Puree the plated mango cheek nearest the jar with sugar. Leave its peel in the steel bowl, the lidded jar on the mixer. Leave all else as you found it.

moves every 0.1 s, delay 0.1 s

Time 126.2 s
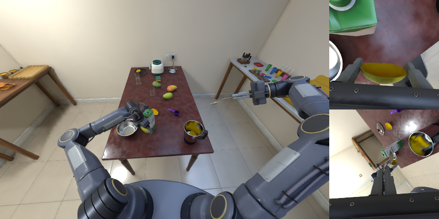C546 R595597370419551530532580450002e602558286 L467670367521598507580487441088e392624318 E506546

R496472504513495487500 L452517527509488500500e484510477
R497476503511496489500 L452518528509488501500e486511478
R498481502508497492500 L451518529509487501500e489513480
R499489500504498495500 L451518529509487501500e491513482
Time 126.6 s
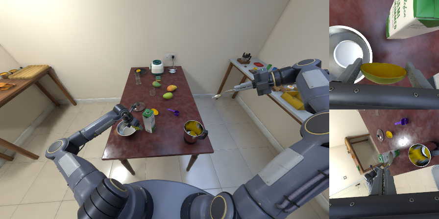C546 R594585373428560535551580468002e597553283 L444679380517596524590495456088e383630305 E506546

L453518528509487501500e494513486
L460520523508489501500
L471522516506492501500
L483525509504495500500
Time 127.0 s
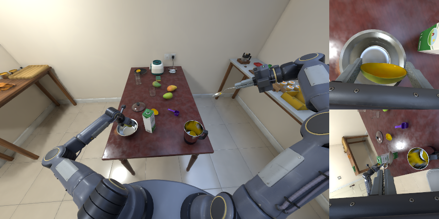C546 R594583373430561536554579470002e597553283 L427687391512592537596499471088e381635300 E506546

L493526504
L498527501
L500526499e505518499
L500523498
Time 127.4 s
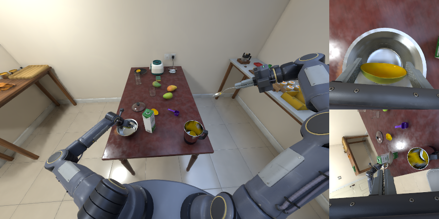C546 R594583373430561535554579470002e597553283 L423697393511591539597500474088e382639300 E506546

L501517499
L501508500
hold
L500499499
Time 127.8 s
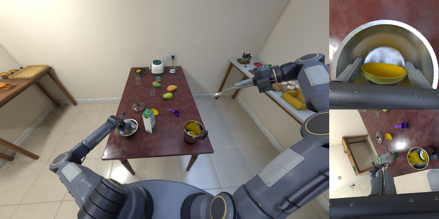C546 R594584373430561535554579470002e597553283 L424704393511591539597500474088e383644299 E506546

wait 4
R501500499
hold
hold
R500499498
hold
L500500499500500500519
hold
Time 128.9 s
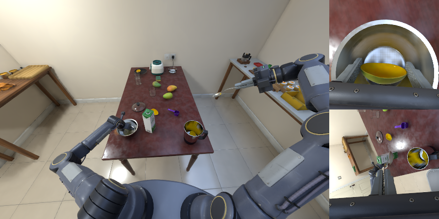C546 R594584373430561535554579470002e597553283 L424704393511591539597500474088e383644299 E506546

hold
hold
hold
hold
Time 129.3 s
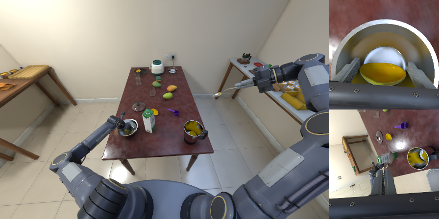C546 R594584373430561535554579470002e597553283 L424704393511591539597500474104e383644299 E506546

hold
hold
hold
hold
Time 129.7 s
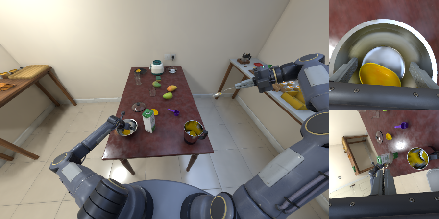C546 R594584373430561535554579470002e597553283 L424704393511591539597500474106e383644299 E506546

hold
L500488498
L500476497
L499463496
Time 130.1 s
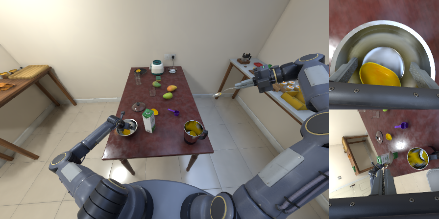C546 R594584373429561535554579470002e597553283 L423700392511591539597500474107e382641299 E506546

L500457495e494479500
L504453491e494480498
L511457486
L521460478501501500500
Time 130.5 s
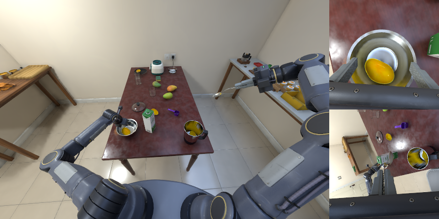C546 R594584373430561535554579470002e597553283 L424685390511591539597500474107e380635298 E506546

L530464471501502499500
L535466467501502499500
L537467466501502499500e497485498
L537468466e499486502
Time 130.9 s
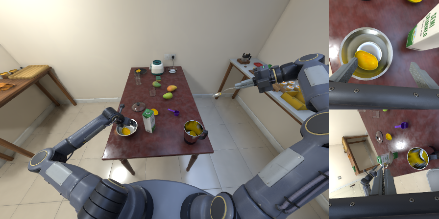C546 R594584373429561535554579470002e597553284 L438668376512591541596500471107e378625296 E506546

L537467466501502499500e502485506
L538466465501502499500
L537467465501502499500
L537467466501501499500
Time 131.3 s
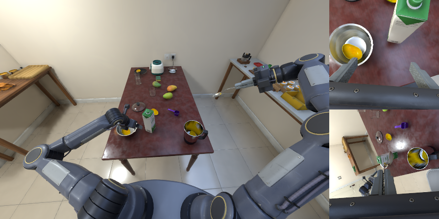C546 R594584373430561535554579470002e597553284 L453655363514590542595499469107e379617299 E506546

L537467466501501499500e511475518
L537467465502502499500e514476520
L537467465502502499500e518472522
L536467465502501499500e521467522
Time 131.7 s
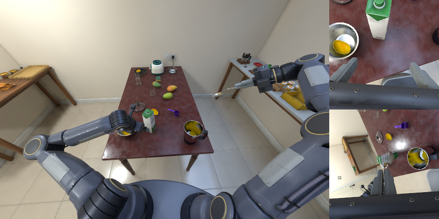C546 R594584373429561535554579470002e597553284 L468642349516588544595499468107e384606306 E506546

L536466465502501499500e526462522
L537466465502502500500e531459522
L536467466502502500500e534457519
L530473471e530463513
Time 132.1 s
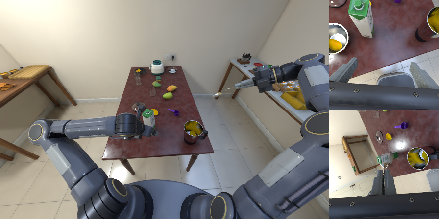C546 R594584373430561535554579470002e597553284 L481630337516587546594500466107e392593313 E506546

L522479477501501499500e524473508
L512488488
hold
L500499499
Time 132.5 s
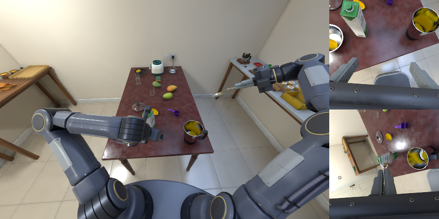C546 R594584373429561535554579470002e597553284 L488623329517586548594500465107e402582316 E506546

hold
hold
B499495505
B498487512
B497477522
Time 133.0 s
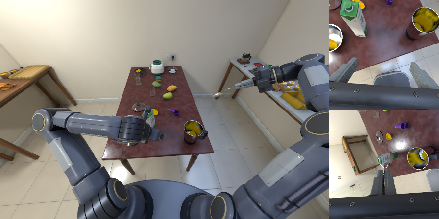C546 R594584373430562535554579470002e598553284 L489623329518586547594500465107e403582315 E506546

B495468531
B494459541
B493452547
B493445554
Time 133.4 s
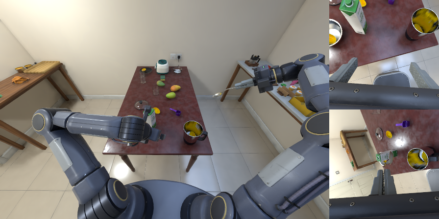C546 R594584373430561535554579470002e597553283 L488623329518586547594500465107e402582316 E506546

B493439560
B493433566
B492429570
B491428571
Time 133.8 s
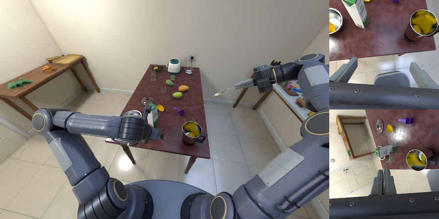C546 R594584373430562535554579470002e598553284 L489623329518586547594500465107e403582317 E506546

B492428572
B492426574
B492429570
B492431567
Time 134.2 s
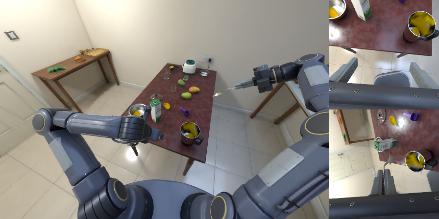C546 R594584373430561535554579470002e597553284 L488623329518586547594500465107e402582317 E506546

B492434564
B492438561
B493447553
B494454546
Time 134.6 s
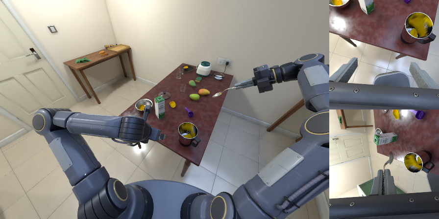C546 R594584373429561535554579470002e596554284 L488623329517586547594500465107e401582317 E506546

B495462538
B496470530
B497479521
B498488512
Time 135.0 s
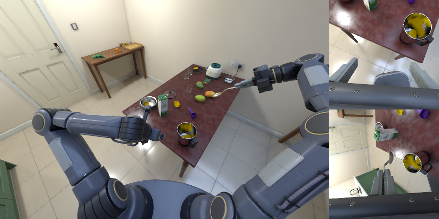C546 R593584373429561535554579470002e596553284 L488623329517586547594500465107e401582317 E506546

hold
hold
hold
hold
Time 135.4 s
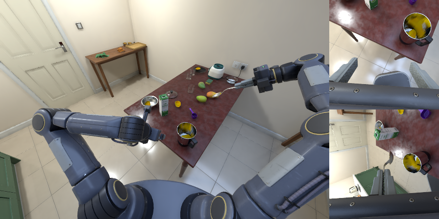C546 R594584373429561535554579470002e597553284 L488623329518586547594500465107e402582316 E506546

hold
L510504501501496500460
L521510503502491501460
L533515505504486501460e554469518
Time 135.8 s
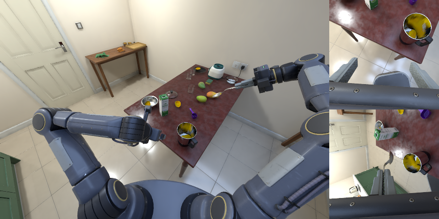C546 R594584373430561536554579470002e597553284 L490624329517586548594500467107e404580317 E506546

L542519507505483501460e572473525
L545521508505482501471e582485527
L546521508505481501500e585496525
L545522507505481501500e583507521
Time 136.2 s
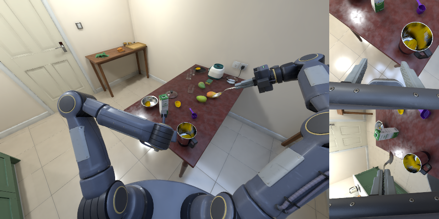C546 R594584373430561536554579470002e597553284 L505631333503583555599503489067e431570326 E506546

L546523507506482501500e581511514
L546524507506483501500e576508502
L546524507506483500500e572511496
L545525507506483499500e567513491
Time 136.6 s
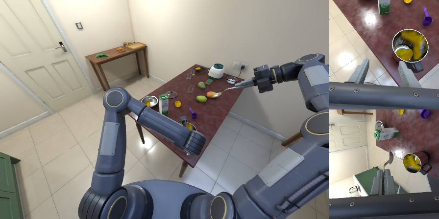C546 R594584373429561536554579470002e597553283 L524641336487579560599505515060e464572331 E506546

L545526508506483499500e565516487
L547526508506483500500
L545525507505484500500
L537522506504487499500
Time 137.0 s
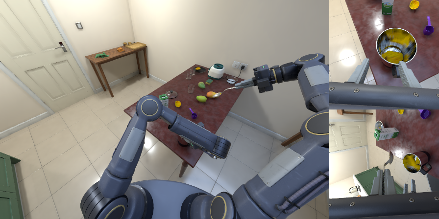C546 R594584373429561536554579470002e596553283 L543651339471573562592503539060e491579326 E506546

L527517504503491499500e535517482
L515509502502495499500e521506486
hold
hold
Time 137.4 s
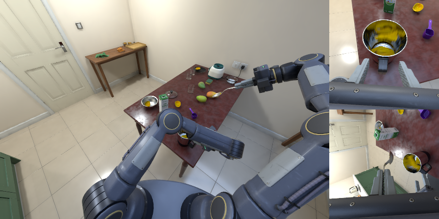C546 R593584373429561535554579470002e596553283 L555658341463570560585500552060e506586319 E506546

hold
L498512501497500498500
L496526503495500497500
L493541507492500495500
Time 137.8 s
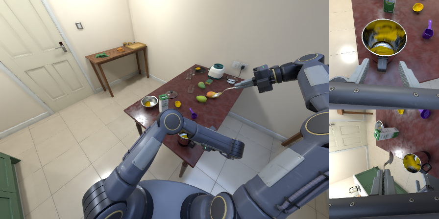C546 R593584373429561535554579470002e596553284 L556660342464572560585500552060e506587319 E506546

L493547509490501494500
L491549511490501494500
L491543512493501495500
L491533512495500497500
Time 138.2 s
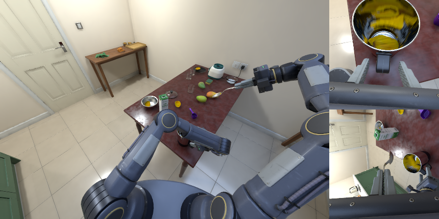C546 R593584373429561535554579470002e596553283 L553678345469581550585500552060e502596326 E506546

L492522509
L494513507
L496508504500500499500
L498503502
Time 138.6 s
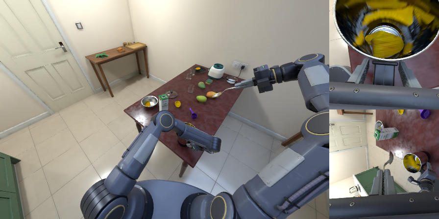C546 R593584373429561535554579470002e596553283 L550689350471584546585501552060e499601330 E506546

hold
L499499500
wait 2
L499499499
L499499499500500500460
L499499499500500500460
L499499499500500500460
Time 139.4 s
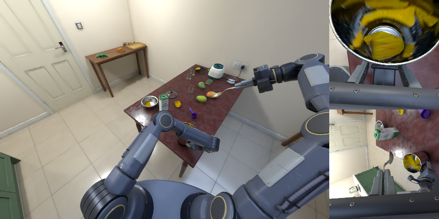C546 R593584373429561535554579470002e596553283 L550690351472584546585500552060e499602330 E506546

hold
L499499499500500500460
L499499501501500500460
L499500500500500500473
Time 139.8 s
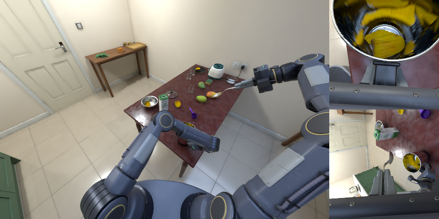C546 R593584373429561535554579470002e596553283 L550690350472584546585500552027e499602330 E506546

hold
hold
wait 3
L498489500
L498477500
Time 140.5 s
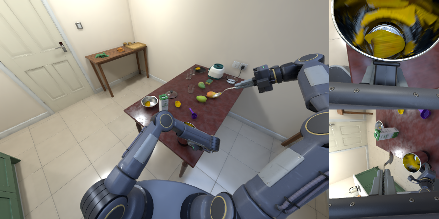C546 R593584373429561535554579470002e596553284 L550690350472584546585500552027e499602330 E506546

L498461500501501500500
L498451499502502501500
L497445499502504501500e487471497
L495445500502505500500
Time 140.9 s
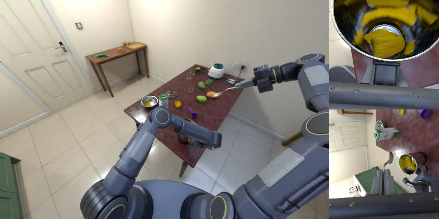C546 R593584373429561535554579470002e596553283 L550677350473585546586500551027e495594330 E506546

L494446501502506500500
L494445502501506501500
L494446501501506501500
L494445501502506500500
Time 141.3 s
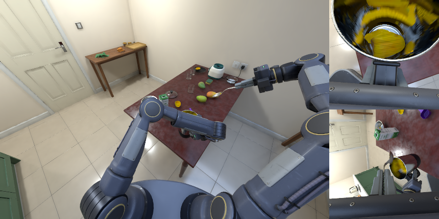C546 R593584373429561535554579470002e596553283 L548656351476585548590500544027e487581329 E506546

L493447501502506500500
L493445501502506501500
L494446501501506501500e486481492
L495448501502506501500
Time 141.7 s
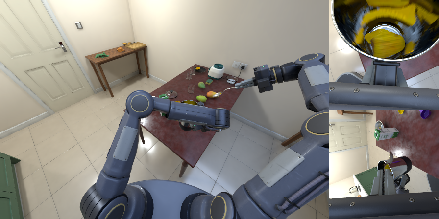C546 R593584373429561535554579470002e596553283 L546634352481585550593500536027e480570325 E506546

L494455501502505500500
L495466499502504500500
L497480499
L499491499
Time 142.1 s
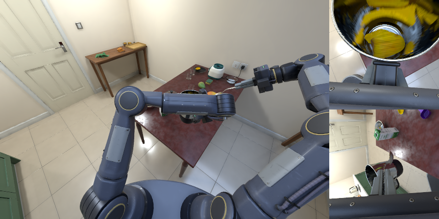C546 R594584373429561535554579470002e596553283 L544617352484584551596500529027e474564322 E506546

hold
hold
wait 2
L498498499
L498498499502500501500
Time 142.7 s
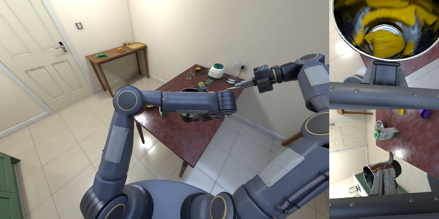C546 R594584373429561535554579470002e596553283 L544615352485584551596500529027e474563321 E506546

hold
hold
L498497499502500500500
hold
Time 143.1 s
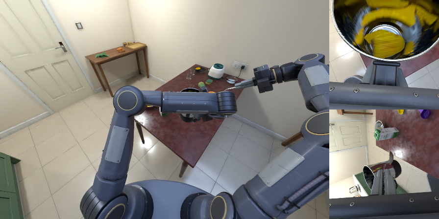C546 R594584373429561535554579470002e596553283 L544615352484584552596500528027e474563321 E506546

B500501499
B500505497
B501512494
B502519490
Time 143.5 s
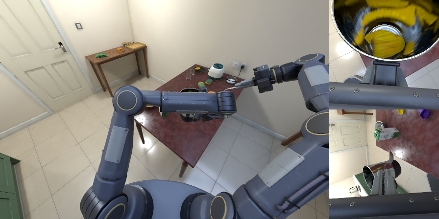C546 R593584373429561535554579470002e596553283 L543615352484584552596500529027e474563321 E506546

R496498499 B502525485
B503530482
B503536479
B504542476
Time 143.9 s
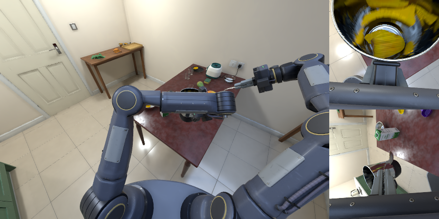C546 R593584373429561536554579470002e596553283 L543615352484584552596500529027e474563322 E506546

L499498499 B505548472
B505551470
B506557466
B506562464
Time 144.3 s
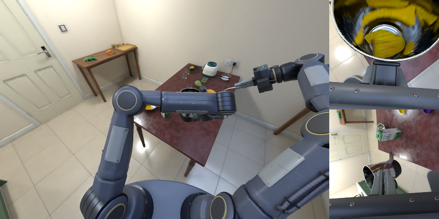C546 R593584373429561535554579470002e598553284 L543615352484584552596500529027e476563321 E506546

B507566462
B508569460
B509571458
B508572457
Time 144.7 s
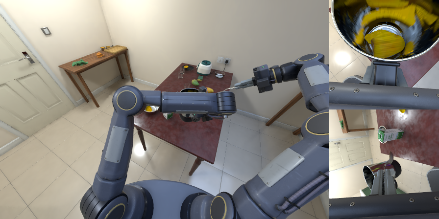C546 R593584373429561536554579470002e599553284 L543615353485584552596500529027e476563321 E506546

B508575456
B509577454
B509578455
B509579454
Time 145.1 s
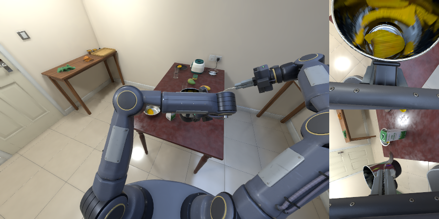C546 R593584373429561536554579470002e600553284 L544615352485584552596500528027e477563321 E506546

B509579454
B509576455
B509576455
B509574456
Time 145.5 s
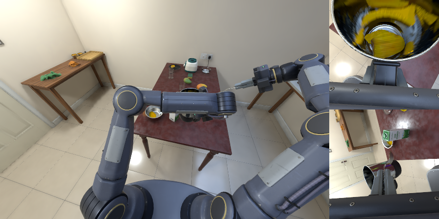C546 R594584373429561536554579470002e600553284 L544615352484584552596500528027e477563320 E506546

B508572458
B507569460
B507567461
B507563463
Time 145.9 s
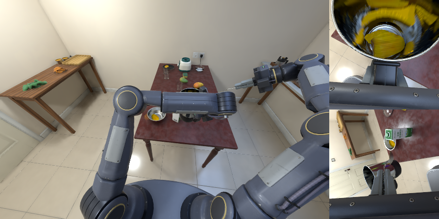C546 R594584373429561535554579470002e599553284 L544615352484584552596500528027e477563321 E506546

B507559465
B506554468
B505549471
B504544475
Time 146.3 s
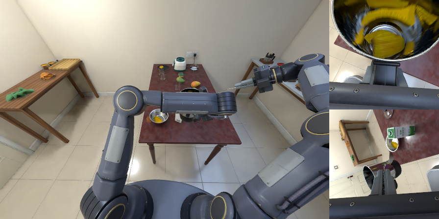C546 R594584373429561535554579470002e597553283 L544615352485584552596500529027e475563321 E506546

B503538478
B503533481
B502527484
B502520488
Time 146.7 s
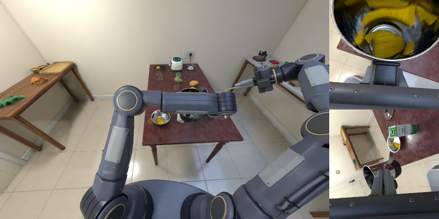C546 R594584373430561536554579470002e598553283 L544615352485584552596500528027e476563321 E506546

B501514492
B501507496
B500504498
B501505496
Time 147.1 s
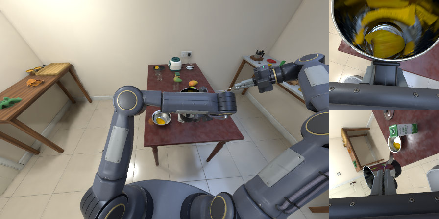C546 R594584373429561535554579470002e597553283 L544615352485584552596500528027e475563321 E506546

B502511493
B504518489
B505525485
B506531482
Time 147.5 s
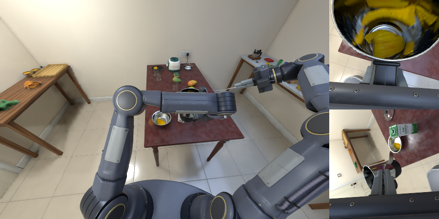C546 R593584373429561535554579470002e597553283 L543615352484584552596500529027e474563321 E506546

B507537478
B508542475
B509547471
B511553468
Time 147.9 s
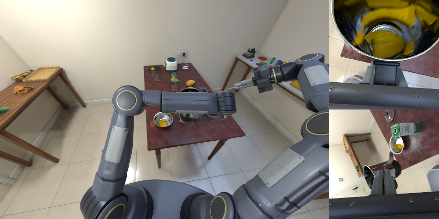C546 R593584373429561535554579470002e598553284 L543615352484584552596500529027e475563321 E506546

B512558465
B512560464
B513564461
B515569458
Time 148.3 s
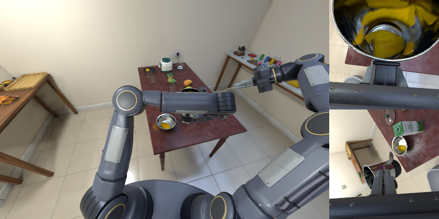C546 R593584373429561535554579470002e599553284 L543615352484584552596500529027e476563320 E506546

B516571457
B515572456
B516575454
B517577453
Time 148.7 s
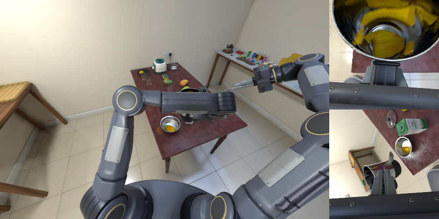C546 R593584373429561535554579470002e599553284 L544615352484584552596500529027e476563320 E506546

B517577453
B516576454
B516577453
B517577454
